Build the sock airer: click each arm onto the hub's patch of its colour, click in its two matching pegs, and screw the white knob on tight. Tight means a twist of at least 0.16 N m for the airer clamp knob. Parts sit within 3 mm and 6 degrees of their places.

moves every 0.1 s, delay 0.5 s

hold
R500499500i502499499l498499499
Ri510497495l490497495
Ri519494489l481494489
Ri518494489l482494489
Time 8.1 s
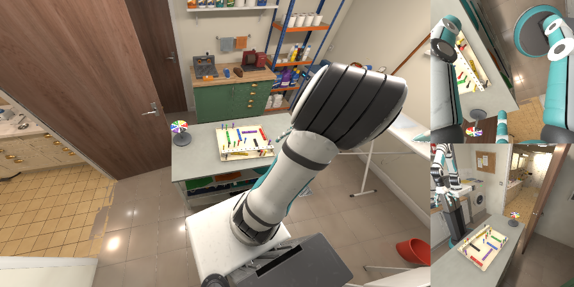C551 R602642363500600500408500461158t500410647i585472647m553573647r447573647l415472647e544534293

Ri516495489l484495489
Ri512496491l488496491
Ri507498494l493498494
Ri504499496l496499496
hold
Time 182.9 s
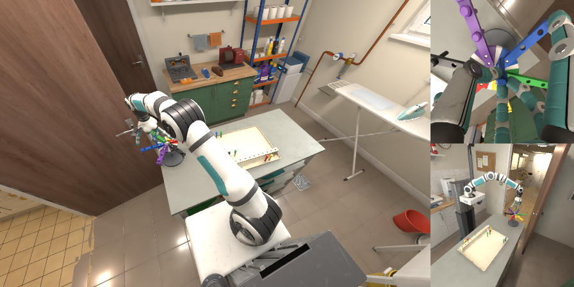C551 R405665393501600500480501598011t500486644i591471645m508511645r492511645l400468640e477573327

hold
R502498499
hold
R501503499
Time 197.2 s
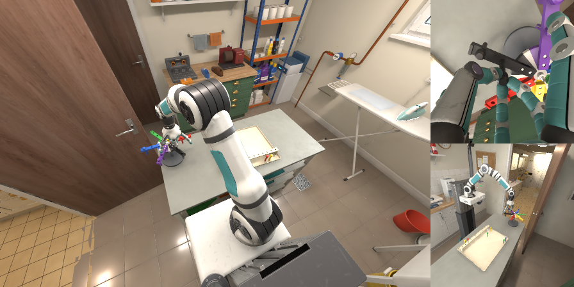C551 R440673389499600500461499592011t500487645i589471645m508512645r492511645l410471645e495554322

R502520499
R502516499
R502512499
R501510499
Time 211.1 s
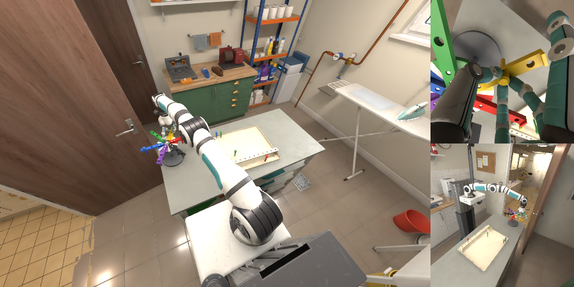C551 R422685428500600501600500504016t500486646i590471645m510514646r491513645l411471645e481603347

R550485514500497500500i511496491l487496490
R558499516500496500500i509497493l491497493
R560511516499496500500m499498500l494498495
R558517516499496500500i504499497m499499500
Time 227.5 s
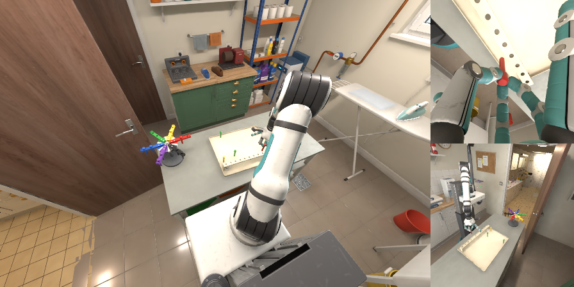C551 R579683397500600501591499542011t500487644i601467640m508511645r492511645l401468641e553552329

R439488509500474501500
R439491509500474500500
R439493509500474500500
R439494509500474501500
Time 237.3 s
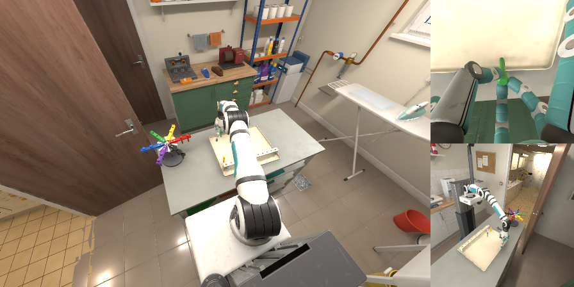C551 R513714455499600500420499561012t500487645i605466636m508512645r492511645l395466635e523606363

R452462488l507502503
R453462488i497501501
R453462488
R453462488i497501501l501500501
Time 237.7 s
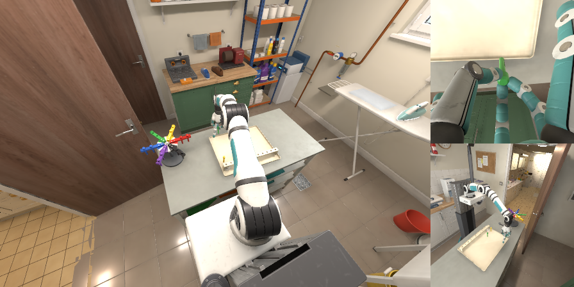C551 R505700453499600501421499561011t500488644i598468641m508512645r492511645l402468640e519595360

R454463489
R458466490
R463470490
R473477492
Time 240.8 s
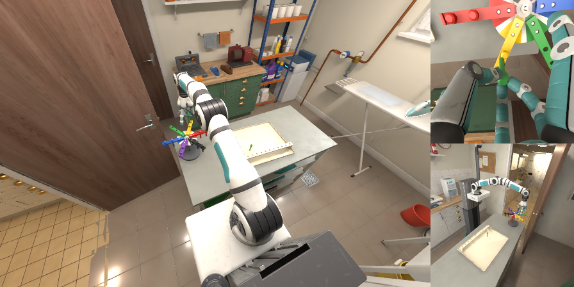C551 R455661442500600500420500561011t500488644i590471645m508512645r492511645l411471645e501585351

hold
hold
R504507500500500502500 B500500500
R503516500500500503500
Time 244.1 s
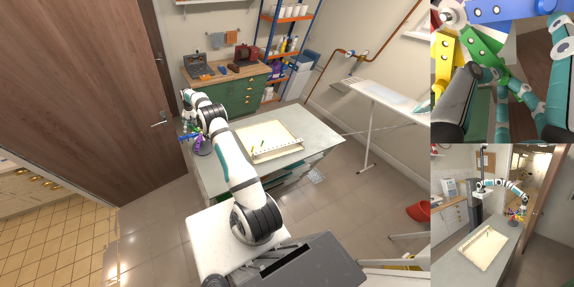C551 R456685443496600501421496561013t500487644i590471645m509513645r492511645l411470645e498592354

R525474494501497500500t500492502i513496493m503504500r495506501l485495491
R542477490501495500500t500496502i513496492m501501501r497503501l484495489
R555483487501493499500t500499502i513496491r499500502l488496491
R561491486501492499500t500500501i511496491l492498493
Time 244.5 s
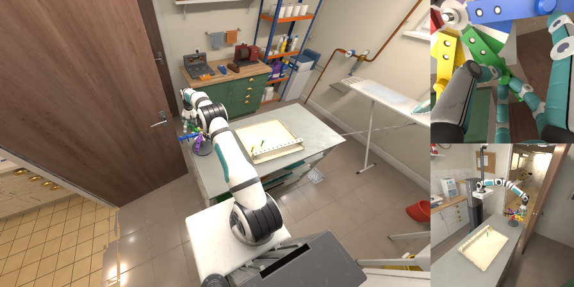C551 R456685442496600500421497561017t500486644i590471645m511515646r491514646l410470645e498592353

R563497486501492499500l491497492
R564501486501492498500i506498495
R563506486501492498500
R562510485501492498500l498499498
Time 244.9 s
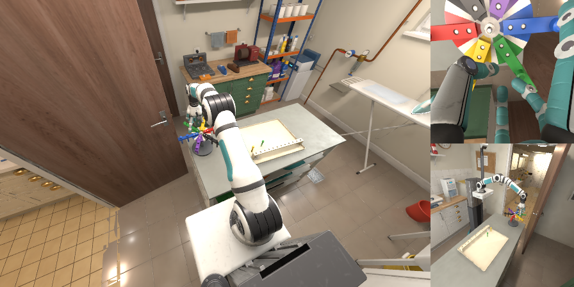C551 R469675439496600501417496556028t500479646i602467638m513519646r487518646l395466636e504579349

R561515485502492498500
R560518486502493498500
R560521486501493498500
R559522487501493498500
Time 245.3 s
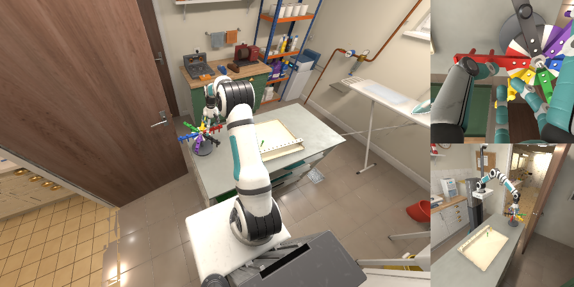C551 R496675434498600503411497545027t500479646i612464630m513517646r487517647l388464630e516565344

R558525486501493498500
R557526486501493498500
R556527487501493498500
R554528487501493498500
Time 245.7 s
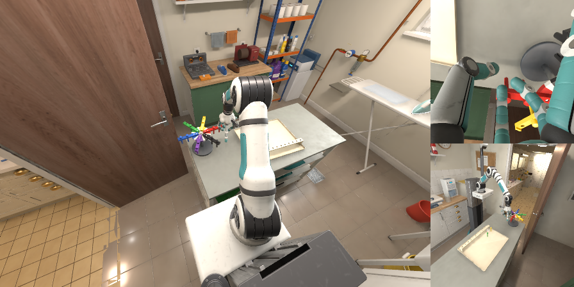C551 R523682428499600505406498535027t500479646i613463629m512517646r487517647l387463629e527560341

R551527488501493498500
R546525488501494499500
R534519491501496499500
R522512494501498499500
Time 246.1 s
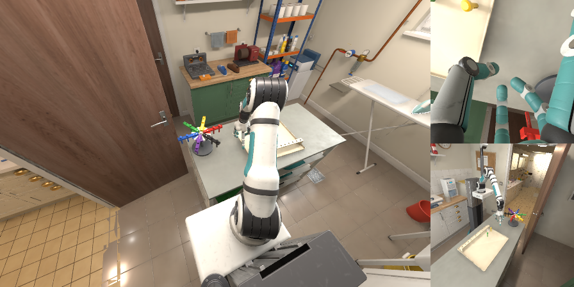C551 R548693422501600506403499524027t500479646i613463629m512517646r487517647l387463629e538562343

R510505497
hold
R499498499500499499500
hold
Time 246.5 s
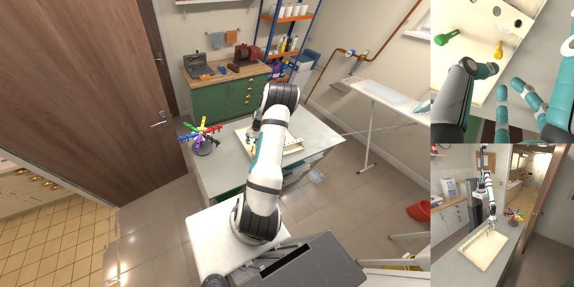C551 R569705417501600507401500514027t500479646i613463629m512517646r487517647l387463629e549567345

hold
hold
hold
R499499499
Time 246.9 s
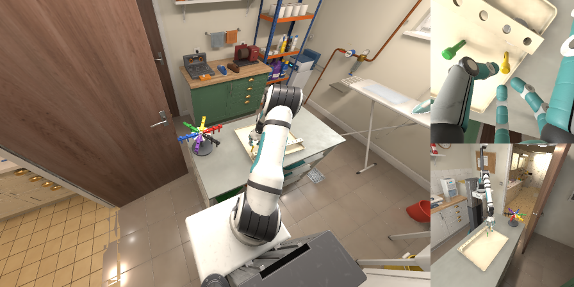C551 R573708416502600508401501513027t500479646i613463629m512517646r487517647l387463629e552569346

R498499499
hold
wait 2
R499508499
R499516499t500501500m500499500r502498500
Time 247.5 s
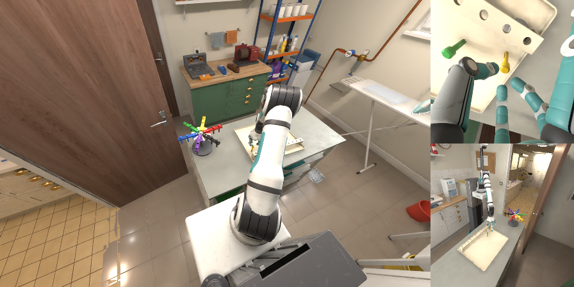C551 R573708416502600508401502512027t500479646i613463629m512517646r487517647l387463629e552569346

R499518499t500505500m498497500r504496500
R500515498
R500508498t500505500m497497500r503496499
R500502499501501500500t500501500m499500500r501499499
Rt500506497i498501502m497496498r504494497l501501501
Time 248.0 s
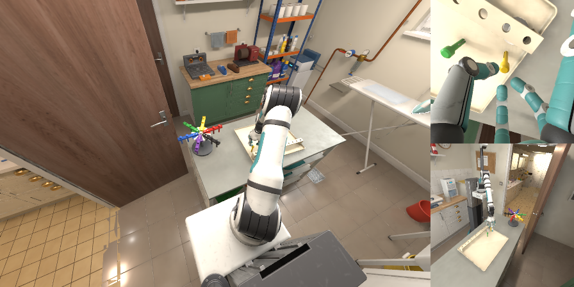C551 R573709416502600508401502512027t500479646i613463629m512517646r487517647l387463629e552570346

R500499498500500500500t500512493i495502505m494491495r507490494l504502504
Rt500509495i494502505m496493496r505492496l507502506
R500497499t500511494i494502505m495493495r506491494l506502505
R499489499t500518488i494502505m491488490r510485489l506502505
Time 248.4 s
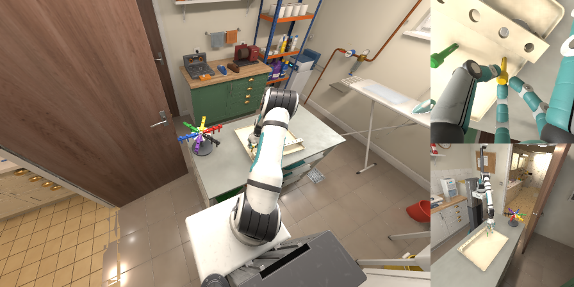C551 R572716416502600508401501512018t500484647i613463629m511515646r491513647l387463629e553574349

R499479499t500522485i494502505m488485488r512482486l506502505
R496467501i494502505l506502505
R490458503500499500500t500522485i495501504m489485489
R479453509500497500500
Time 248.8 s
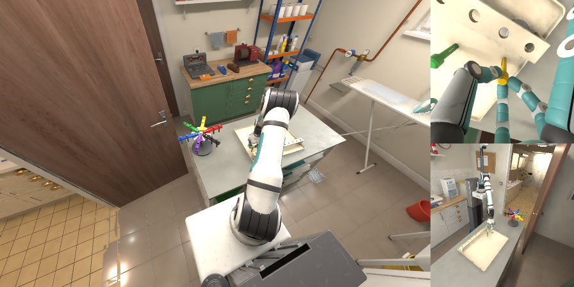C551 R572716416502600508401501513013t500486646i609465633m509512645r492512646l390464632e553574349

R467453514499496500500
R458457518499496500500
R454462521499495500500t500524482m487482486r514480484
R451467522499495500500t500524483
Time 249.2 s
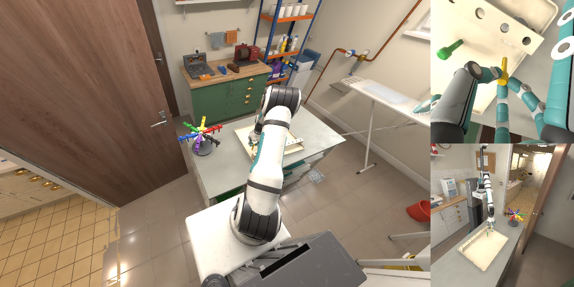C551 R572707416502600508401501513012t500486645i603467638m508512645r492511646l397467638e551569346

R450470523500495501500t500521485m489485488r512482486
R449473523500494501500
R448475523499494500500t500523484m488483487r513481485
R447476523499494500500t500521485m489484488r512482486
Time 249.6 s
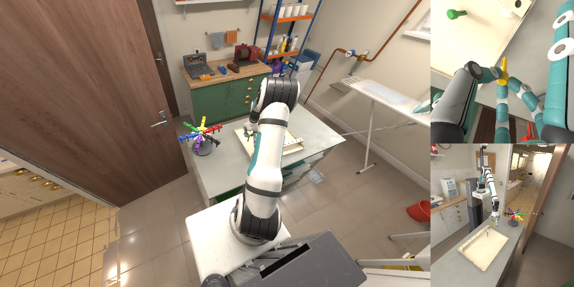C551 R559688423502600508400502508012t500487645i600467640m508512645r492511646l400468640e543560340

R447477524500494501500
R446479524500494501500
R446482525500494501500t500524483m487482486r514480484
R445486525500494501500t500523484m488483487r513481485
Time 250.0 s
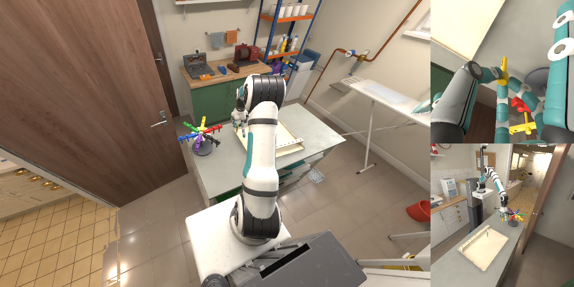C551 R537675433502600507400502500012t500487645i600467640m508512645r492511646l400468640e533560341

R446491525500494501500
R453498521500495500500
R460503518500496500500
R469505514500497501500t500525481m486481484r514478482
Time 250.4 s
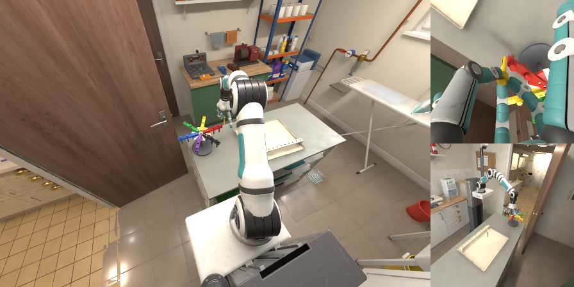C551 R513665444501600506400502491012t500487645i600467640m508512645r492511646l400468640e524565345

R479509509500497501500t500522484m488483487r513480485
R490508505t500522485m488484488r512481485
R497503501t500521486m489485488r512482486
hold
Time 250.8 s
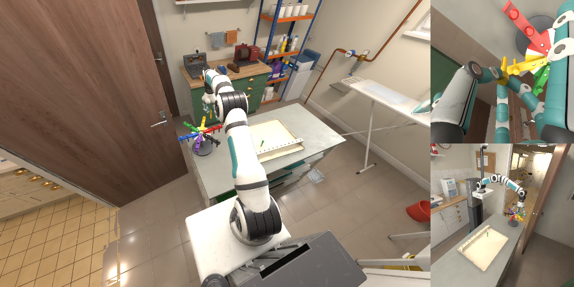C551 R490661455501600505402501482012t500487645i600467640m508512645r492511646l400468640e514581353

hold
hold
R501500499
R501501499501500500500
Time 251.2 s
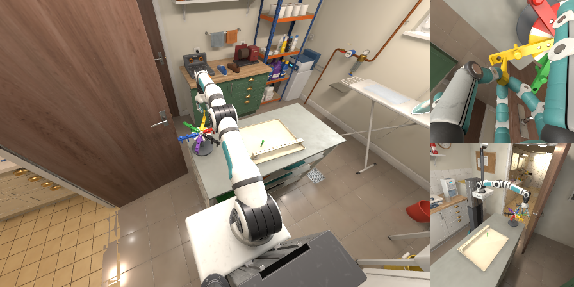C551 R480665459500600504402501478012t500487645i600467640m508512645r492511646l400468640e508597358

R500504503502500500500
R499508506503500500500
R499513507
R499513505502500501500
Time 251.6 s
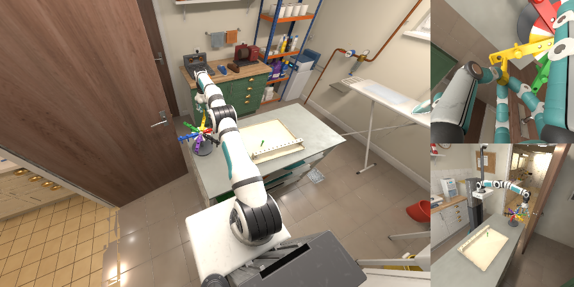C551 R480665460500600505402501478012t500487645i600467640m508512645r492511646l400468640e508598358

R500512501
R501507499
R502504498
hold
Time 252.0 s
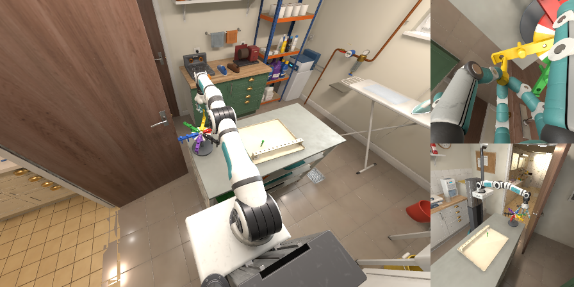C551 R479667462500600507402501478012t500487645i600467640m508512645r492511646l400468640e508600359

hold
hold
hold
hold
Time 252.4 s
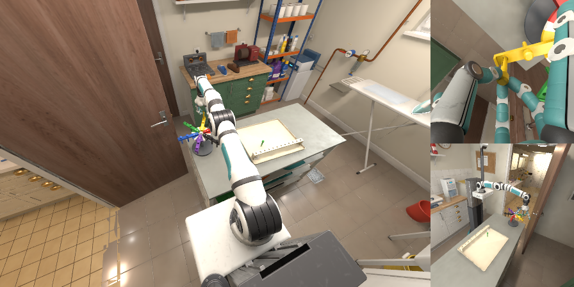C551 R479672463499600509402501478012t500487645i600467640m508512645r492511646l400468640e508604360

R502499497
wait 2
R502499498
hold
R502500498
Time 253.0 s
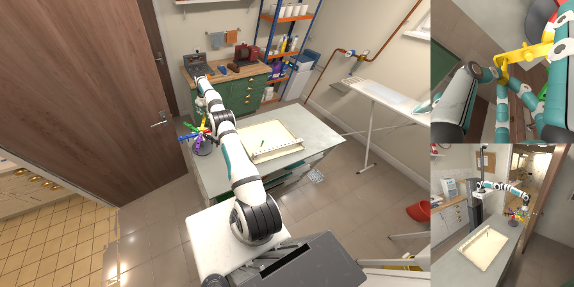C551 R479673463499600509402501478012t500487645i600467640m508512645r492511646l400468640e508604360

R501507498
R501515498
R501521498
R501523498
R501520498
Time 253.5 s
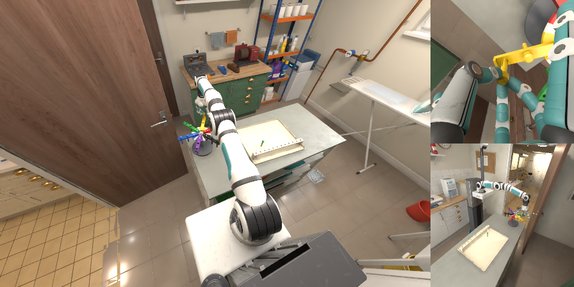C551 R479673463499600509402501478012t500487645i600467640m508512645r492511646l400468640e508603359

R501516498r512481485
R502513497
R502511497t500522485m488483487r513480484
Rt500525482m487481486r515478482
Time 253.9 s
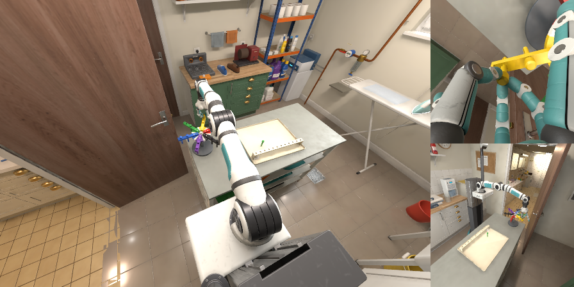C551 R479680463499600509402501478012t500487645i600467640m508512645r492511646l400468640e508605360

R502510497t500529477m486479483r517477480
Rt500530475m485478481r518476478
Rt500530476
Rt500523483m488483487r514481485
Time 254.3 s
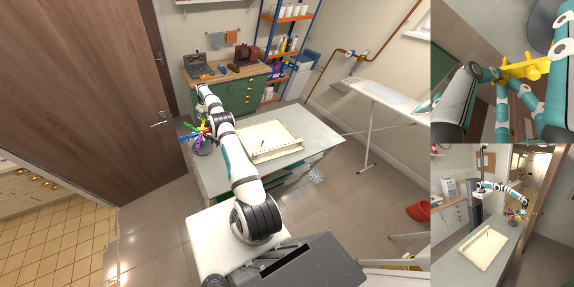C551 R479686463499600510402501478012t500487645i600467640m508512644r492511645l400468640e508607361

R502507497t500508496m496494497r505493496
R502504497t500499500m500500501r500500501
R503501498m501501500r500501500
R503499498t500500499r500501500
R503498499t500500499m501501500r500500499
R502496498t500497500m502502500r499502499
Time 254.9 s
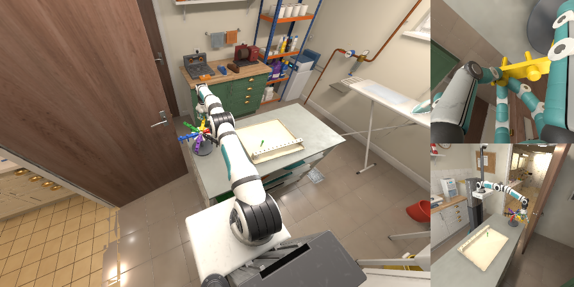C551 R479686464499600510402501478011t500487645i600467640m507512644r492511645l400468640e507608361

R503488498t500493500i504499497m505505500r496506499l496499497
R507478497500499500500t500493501i507498495m506507501r495507499l494498495
R519475493500497499500t500495501m505505502r496505500l494498495
R532477489500495499500i511497491m503503502r498502501l489496491
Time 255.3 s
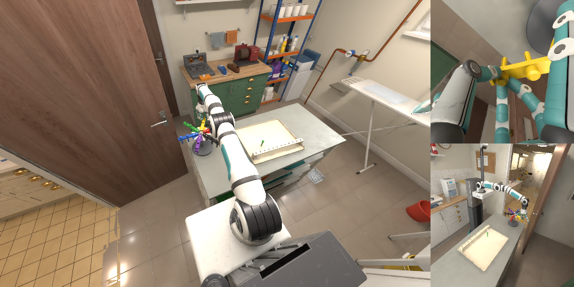C551 R479686463499600509402501478015t500485645i600467640m508513644r491513646l400468640e508607360

R545483486500492499500t500501501m499498501r501498501
R555492483500491499500m498497501
R560501482500490499500t500508497i501499499m496494497r504495497l499500499
R562508482499489499500t500501500i501499499m500499500r500500501l499500499
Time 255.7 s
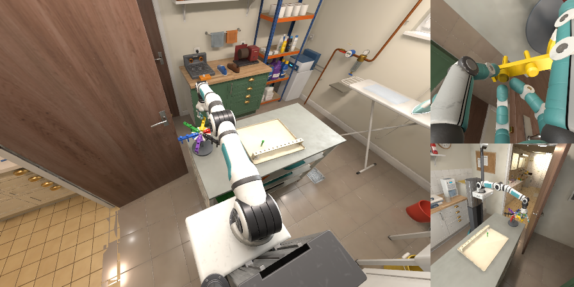C551 R480681463499600509403501478026t500479645i602467638m512517644r488517645l398467638e509603360

R561513482499490498500t500503499m498498499r501498499
R560516482500490498500t500508496i498501502m495494497r505494497l504501503
R559518482500490498500t500499500i500500499m500501500r500499500l499500500
R559520482500490498500t500495503m502502502r499502502
